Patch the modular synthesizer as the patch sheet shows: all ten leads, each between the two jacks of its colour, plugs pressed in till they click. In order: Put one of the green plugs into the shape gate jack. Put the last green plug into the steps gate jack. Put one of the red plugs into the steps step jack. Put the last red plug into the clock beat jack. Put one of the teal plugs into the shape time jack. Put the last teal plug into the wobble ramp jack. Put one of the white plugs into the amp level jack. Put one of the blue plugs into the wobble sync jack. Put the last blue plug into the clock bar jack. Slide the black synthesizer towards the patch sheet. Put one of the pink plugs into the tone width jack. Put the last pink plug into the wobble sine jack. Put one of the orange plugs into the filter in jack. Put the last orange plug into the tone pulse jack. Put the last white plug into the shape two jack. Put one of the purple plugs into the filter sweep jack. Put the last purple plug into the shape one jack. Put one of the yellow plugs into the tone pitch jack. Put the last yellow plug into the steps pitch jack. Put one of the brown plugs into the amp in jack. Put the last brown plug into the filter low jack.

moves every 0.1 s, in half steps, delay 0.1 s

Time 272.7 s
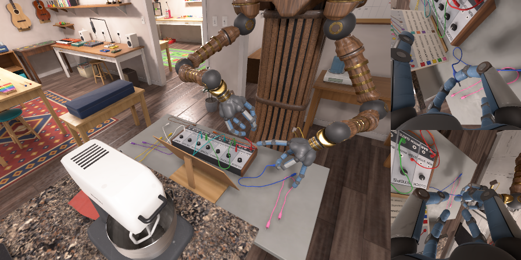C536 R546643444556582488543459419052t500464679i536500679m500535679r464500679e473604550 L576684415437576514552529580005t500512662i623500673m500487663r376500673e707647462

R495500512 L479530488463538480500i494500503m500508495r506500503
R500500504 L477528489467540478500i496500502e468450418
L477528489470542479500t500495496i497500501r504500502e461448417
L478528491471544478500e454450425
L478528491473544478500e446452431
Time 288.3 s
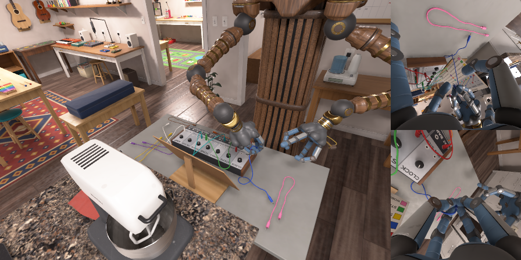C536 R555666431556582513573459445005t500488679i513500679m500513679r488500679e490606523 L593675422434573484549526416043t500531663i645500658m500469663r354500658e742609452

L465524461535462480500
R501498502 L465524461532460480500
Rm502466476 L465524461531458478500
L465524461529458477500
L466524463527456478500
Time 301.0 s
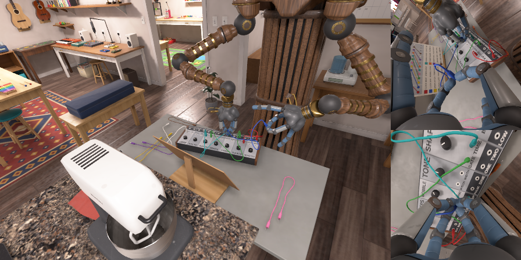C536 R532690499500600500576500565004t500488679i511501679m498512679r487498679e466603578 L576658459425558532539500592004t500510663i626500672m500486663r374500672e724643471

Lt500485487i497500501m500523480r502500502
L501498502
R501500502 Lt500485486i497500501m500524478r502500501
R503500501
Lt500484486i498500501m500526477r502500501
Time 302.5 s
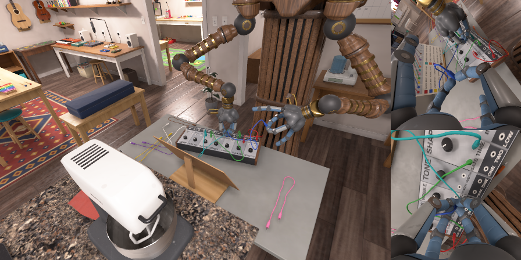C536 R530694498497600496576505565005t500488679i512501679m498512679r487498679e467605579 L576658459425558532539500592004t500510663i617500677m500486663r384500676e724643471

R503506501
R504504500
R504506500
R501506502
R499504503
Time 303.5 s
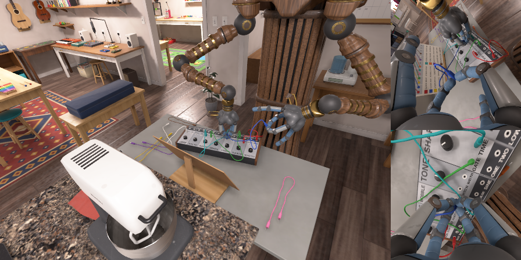C536 R531697498497600496576505565004t500488679i511501679m497512679r487498679e467606579 L576658459425558532539500592004t500510663i616500677m500486663r384500677e724643471

hold
R501504502t500536472i453499457m503452455r547502457
R501508502t500539469i450499452m503449450r550502452
R499512503t500539467i450499450m503448448r550502450
R498514501
R500514500i450499450
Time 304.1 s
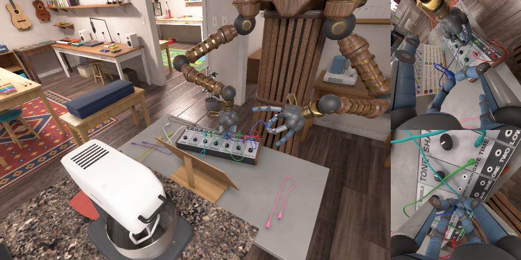C536 R531699498497600495576505565004t500488679i511501678m497512679r487498678e467607579 L576658459425558532539500592004t500510663i616500677m500486663r384500677e724643471

R499516503
R499518503
hold
hold
R499506503
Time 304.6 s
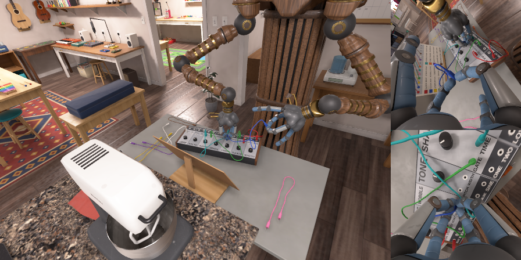C536 R531700498497600495576505565004t500489679i511502678m497512679r487498678e468607579 L576658459425558532539500592004t500510663i616500677m500486663r384500677e724643471

R499502503
hold
hold
R501498502
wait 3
Rt500538469i450498451m503448449r550502451 Lt500479480m500532468
R501500502t500527478i462498466m503460464r539502466 Lt500477477m500535463
Rt500501493i493498489m503491488r508502489 Lt500476477m500536462
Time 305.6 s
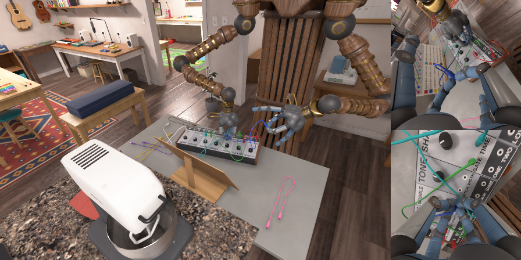C536 R531700498497600496576505565004t500488679i511502678m497512679r487498678e468607579 L576658459425558532539500592004t500510663i616500677m500486663r384500677e724643471

Rt500479501i520498500m503519499r482502500
Rt500476501i526499501m503525501r476502501
Rt500476503i528499504m503529504r473502504
Rt500490501i523500503m501515503r486501502
R498500501t500499500i516500502m500504501r496500501
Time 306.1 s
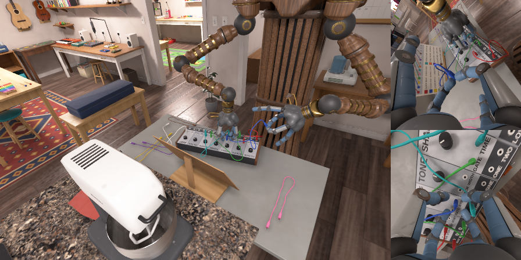C536 R531700498497600496576505564056t500462679i537500678m501538679r462500679e468607579 L576658459425558532539500592004t500510663i616500677m500486664r384500677e724643471

Rr502500500
Ri506499501m499498500
R501498502i502499501
R501496502i499499501m500499500
R501494502i497499501
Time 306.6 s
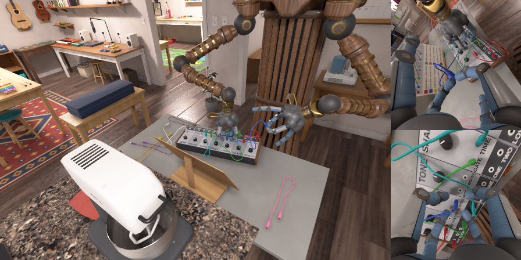C536 R531700498497600496576505564053t500464679i544500679m500536679r464500679e468607579 L576658459425558532539500592004t500510663i616500677m500486664r384500677e724643471

R501486502i496499501
R499476503i496499501
R499450503i496499500
R503420501500502500500i496500499
R502404499498514496500i496501499
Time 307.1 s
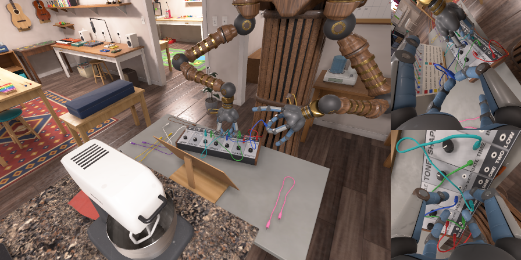C536 R530688498497600495577505564052t500464679i538499679m500536679r464500679e465602579 L576658459425558532539500592004t500510663i616500677m500486664r384500677e724643471

R499402494496530488500
R496408479496542484500
R493416463497548481500
R490430445500550478500
R488442430500550478500
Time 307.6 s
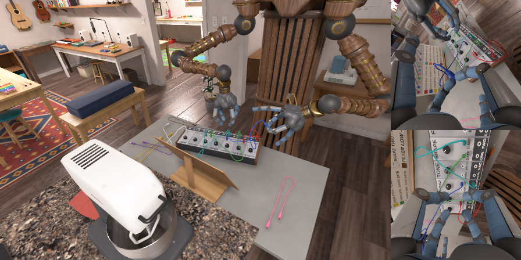C536 R529664490509599492595494530052t500464679i536500679m500536679r464500679e465601582 L576658459425558532539500592004t500510663i616500677m500486664r384500677e724643471

R487452419501552479500
R488460417503552479500
R496458419505550478500
R502450423505548478500
R511440432506548477500e508498449
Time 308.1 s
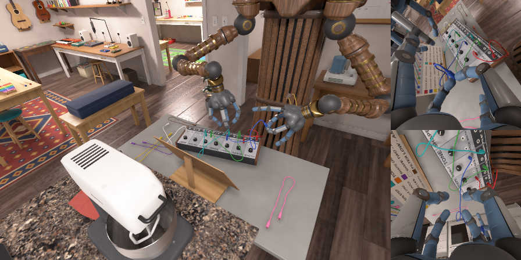C536 R527651467525596488595473482052t500464679i536500679m500536679r464500679e468604569 L576658458425558532539500592004t500510663i616500677m500486664r384500677e724643471

R519434439506548477500e507492452
R530428452508548476500e508492458
R539424470510548475500
R547426495513546476500
R554432518514546475500
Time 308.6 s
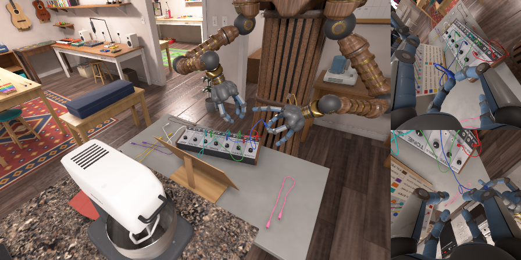C536 R537631456539590483568459440052t500464679i536500679m500536679r464500679e470602558 L576658458425558532539500592004t500510663i616500677m500486664r384500677e724643471

R558444540515546472500e502518517 L501498502
R560458557515542472500e503526532
R557484552516538474500e509538531
R556508537515532477500e516544523
R544522516509518487500 Lm500536460
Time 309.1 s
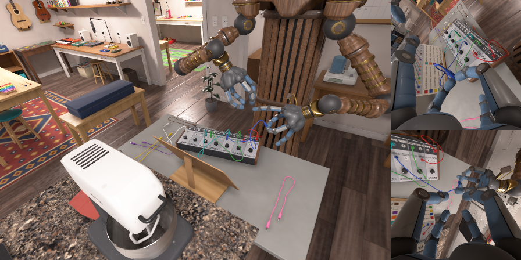C536 R553623467551583477529459414052t500464679i536500679m500536679r464500679e471610565 L576658459425558532539500592004t500510663i616500677m500486664r384500677e724643471

R530528501
R527540491
R534552488
R541564484
R548572480500500500500
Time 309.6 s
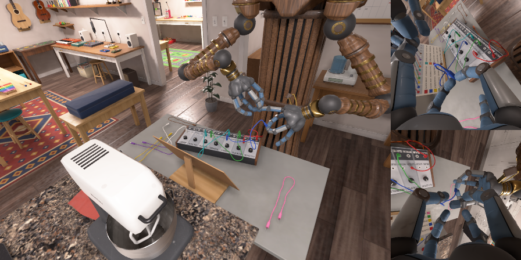C536 R562636464553582478526459412052t500464679i536500679m500536679r464500679e477618563 L576658458425558532539500592004t500510663i616500677m500486664r384500677e724643471

R547570481e528534484
R542564486e524528486
R531550491e520522490
R521532494
R510514497
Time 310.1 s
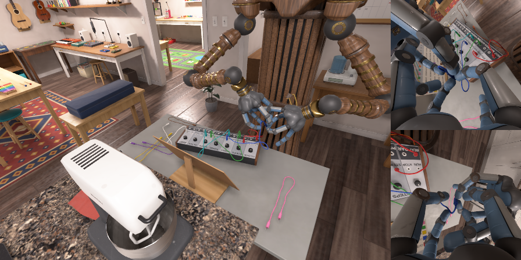C536 R572652459553582478526460412052t500464679i536500679m500536679r464500679e483626559 L576658458425558532539500592004t500510663i616500677m500486664r384500677e724643471

R504504503
hold
hold
hold
hold
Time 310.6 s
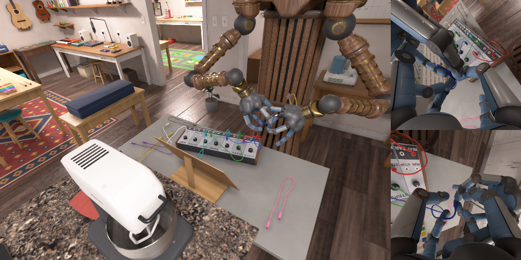C536 R573653459553582478526459412052t500464679i536500679m500536679r464500679e483626559 L576658458425558532539500592004t500510663i616500677m500486664r384500677e724643471

hold
R501498502
hold
hold
hold
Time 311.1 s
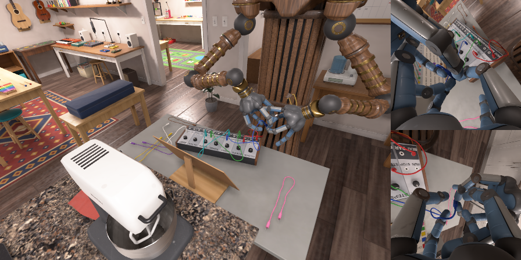C536 R573652459553582478526459412052t500464679i536500679m500536679r464500679e483626559 L576658458425558532539500592004t500510663i616500677m500486664r384500677e724643471

hold
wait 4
R499498503t500504500i496500500m500496500r503500500
R497498504t500505500i495500500m500495500r505500500
Rm500495500
Rt500505500i495500500m500495500r505500500
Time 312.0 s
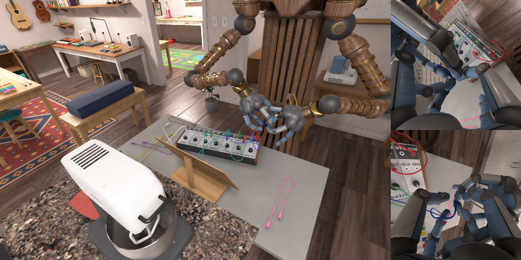C536 R573652459553582478526459412045t500468679i532500679m500533679r467500679e483626560 L576658458425558532539500592004t500510663i616500677m500486664r384500677e724643471

Rt500505500i495500500m500495500r505500500
Rt500505500i495500500m500495500r505500500
Rt500505500i495500500m500494500r505500500
Rt500505500i495500500m500494500r505500500
Rt500505500i495500500m500494500r505500500
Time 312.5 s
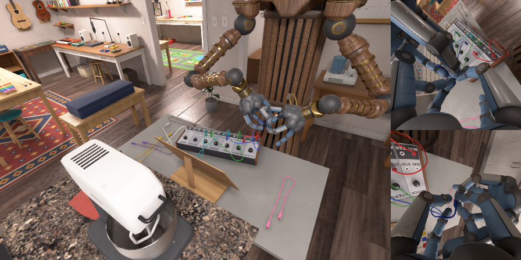C536 R573652459553582478526459412031t500475679i526500679m500526679r474500679e483626559 L576658458425558532539500592004t500510663i616500677m500486664r384500677e724643471

Rt500505500i494500500m500494499r505500500
Rt500505500i494500500m500493499r506500500
Rt500505500i494500499m500493499r506500499
Rt500505500i493500499r506500500
Rt500505500i494500499m500495500r506500500
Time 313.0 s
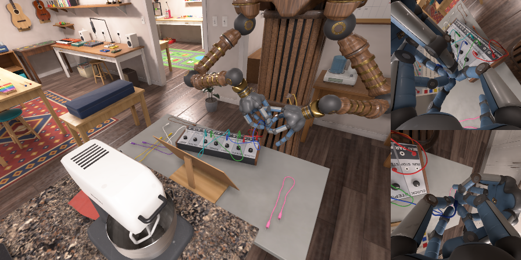C536 R573652459553582478526459412015t500483679i519500679m500517679r481500679e483626560 L576658458425558532539500592004t500510663i616500677m500486664r384500677e724643471

Rt500505500i495500500m500495500r505500500
Rt500500499i495500500m500495500r506500500
Rt500499499i500500499m500494499r506500499
Rt500502499i497500499m500497499r502500499
Rt500515493i481500488m500482488r518500488
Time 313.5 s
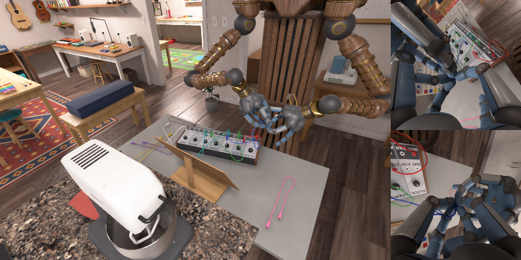C536 R573652459553582478526459412009t500484679i515500680m500513680r486500680e483626560 L576658458425558532539500592004t500510663i616500677m500486664r384500677e724643471

Rt500526485i465500476m500467475r533500475
Rt500528481i461500470m500462470r538500470
Rt500523485i468499477m500468477r531500477
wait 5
Lt500503498i494500502m500509491r506500502
Lt500516507m500485507
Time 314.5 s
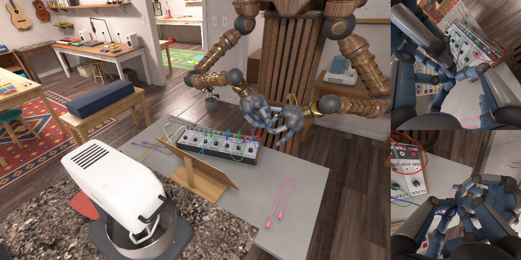C536 R573652459553582478526459412005t500487679i513501679m500512679r488501678e483626559 L576658458425558532539500592004t500510663i616500677m500486664r384500677e724643471

Lt500520507m500480511
Rt500525483i465499473m500465473r534499473 Lt500517506m500480511
Rt500522485i468499477m500469477r531499477 Lt500500502i499500500m500490507
Lt500491500m500502503
Lt500490500m500506502
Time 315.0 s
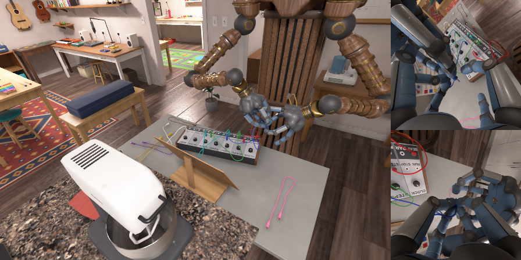C536 R573652459553582478526459412005t500487678i513501679m500512679r488501678e483626559 L576658458425558532539500592039t500527670i610500679m500468674r390500679e724643471

Lt500495501m500506502
Lt500501504m500502503
Lt500505507m500500503
Lt500507507
hold
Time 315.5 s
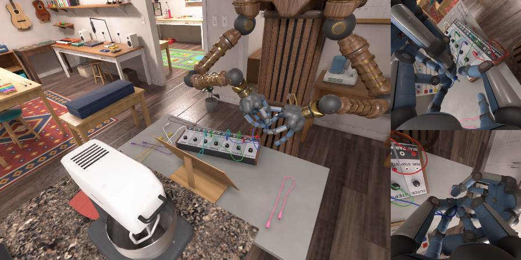C536 R573652459553582478526459412005t500487678i513501679m500512679r488501678e483626559 L576658458425558532539500592033t500525678i610500679m500472679r390500679e724643471

R497498504 L504498500t500502499i529500485m500501490r472500485
R481498512 L525496492t500504488i535500480m500493488r466500480
R461498520 L549494482t500506485m500494487
R444498528 L570490474t500506489i513500489m500494492r486500489
R440498528 L574490470r494500495
R459496511497494504500 L547498472493504499500t500500498i505500496
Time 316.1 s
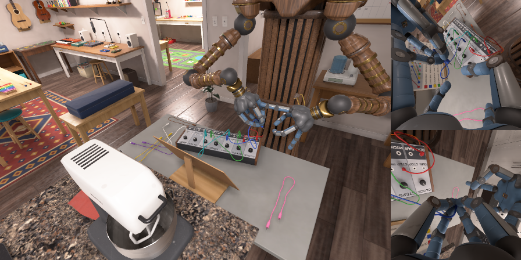C536 R563652463553582477526459412005t500487678i513501679m500512679r488501678e481626569 L588657453424558531538500592043t500532664i642500661m500468664r356500659e735638476

R477496489495488509500 L510508471487508497500i503500497
R477492467492480515500e480454454 L489520454477516494500t500500499i503500497
R472490458490470521500 L481530438464524491500i505500496
R479498475487462524500t500524484i466499475m500467475r532499475 L477532427459530489500i503500497
R490510503486458525500t500526482i463499471m500463471r536499472 L477534422458534487500
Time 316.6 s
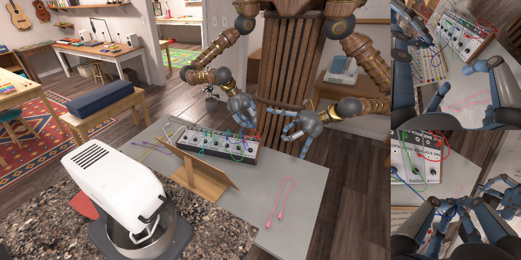C536 R555651457546587481548458423005t500487678i513501679m500512679r488501678e476615559 L589662440432568529553517583044t500532663i642500662m500468663r354500657e729632460

R504518536486458525500t500529479i459499467m500460466r539499467 L477534422457536486500i505500496
R518522558488458526500t500530478i458499465m500458464r541499465 L477534422457538486500i505500496
R527526567490456525500 L476534420460540486500e442444410
R528528566492454524500 L475536419462540486500i503500497e436442416
R527528563494454523500t500527481i461499469m500462469r537499470 L475538419465540484500e428444422
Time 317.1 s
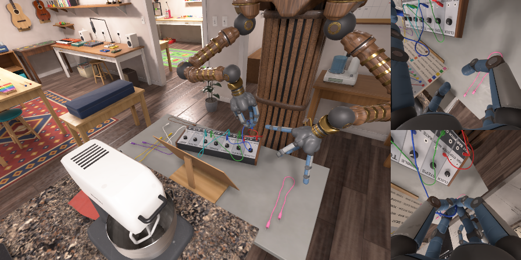C536 R558658469531594487583467456004t500488678i513501678m500512678r488501678e473610559 L584673416451585522581535547044t500532663i645500659m500468663r354500657e714617435

R527528563495454522500t500530478i458499465m500458465r541499466 L477538418466542481500
R527530563497454521500t500528480i460499468m500461468r538499469e494476479 L478538419468544480500
R527532563499454521500t500525482i464499472m500464472r535499472e497474470 L477538422471546481500
R526536561501452520500t500526482i463499471m500463471r536499472e500476464 L477540422472546480500
R525540559503452519500t500529479i460499467m500460467r539499467 L479542421474548479500
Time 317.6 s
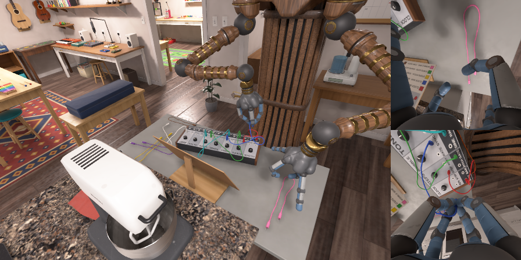C536 R565667486514599494599485498005t500488678i513501678m500512678r488501678e472604553 L578685393474596512597526498044t500532663i646500658m500468663r354500657e691604418

R522548549504452521500t500526482i463499471m500463471r536499472 L478546424478548478500
R520556539504454518500t500529479i460499467m500460467r539499467 L480550427480546477500e387472475
R511566526504468512500t500530478i458499465m500458465r541499465 L485560443485540478500e395486487
R504572513504482507500 L489562461487532482500e412504499
R501556506502492504500 L496554482491518491500e445516505
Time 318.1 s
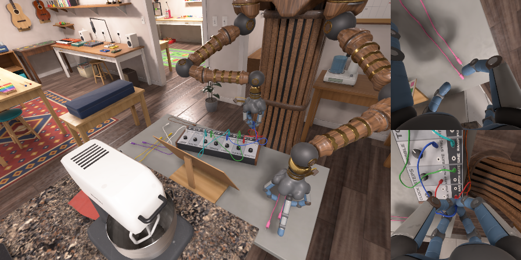C536 R569683496501600500593500536004t500488678i513501678m500512678r488501678e477604543 L573699373497600503589504454044t500532663i646500658m500468663r354500657e665599413

R502534504 L501536497496506497500
R502516504 L504520504497500499500
Rt500526482i464499472m500464472r535499472
Rt500522486i469499478m500469478r530499478
hold
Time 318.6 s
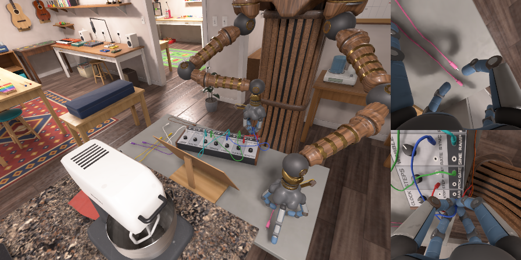C536 R569690497499600500593501538005t500488678i513501678m500512678r488501678e477606543 L572706372500600500586500450044t500532663i646500658m500468663r354500657e662601414

R500500500m500469477
R497512499499500498500 L501498502
R494522501
R494524501
R495518498
